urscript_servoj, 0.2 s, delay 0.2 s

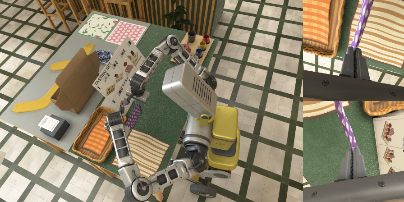R joints 131 18 -99 96 120 -90 -4, 390 -28 208, 16 -3 -99, 97 -18 16, 3. L joints 128 43 -100 101 113 -94 -43, 428 175 207, 16 -3 -99, -97 18 -16, 3. Torso joints 236. Base. Camera 75 499 1186, 21 -48 -85, -96 -26 -10
servoj([2.2854, 0.3184, -1.7240, 1.6836, 2.0879, -1.5757, -0.0714]) # right
rq_move(249) # right
servoj([2.2383, 0.7534, -1.7490, 1.7670, 1.9806, -1.6459, -0.7466]) # left
rq_move(249) # left
set_torso([0.236])
set_base([0.000, 0.000, 0.0000])

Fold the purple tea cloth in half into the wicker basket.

servoj([2.2555, 0.1699, -1.7411, 1.4988, 2.0245, -1.5609, -0.1206]) # right
rq_move(255) # right
servoj([2.2120, 0.8166, -1.7607, 1.6905, 1.8934, -1.6347, -0.8807]) # left
rq_move(250) # left
set_base([0.000, 0.000, -0.0002])
